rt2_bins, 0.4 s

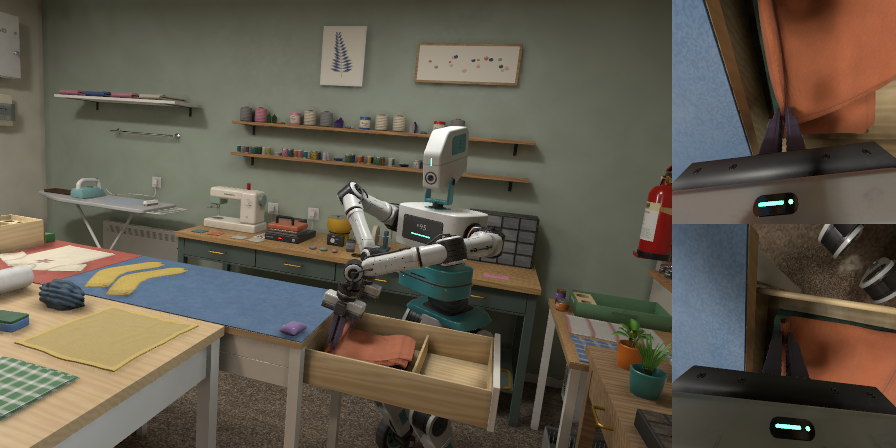R 437 -22 82, 12 -17 -98, -55 81 -21, 7. L 603 93 82, 12 -17 -98, -56 80 -20, 7. Base. Camera 1480 1231 724, -59 -79 -17, -81 59 8

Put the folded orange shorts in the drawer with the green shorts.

0 130 125 114 127 128 128 246 130 125 114 124 126 128 246 128 128 128
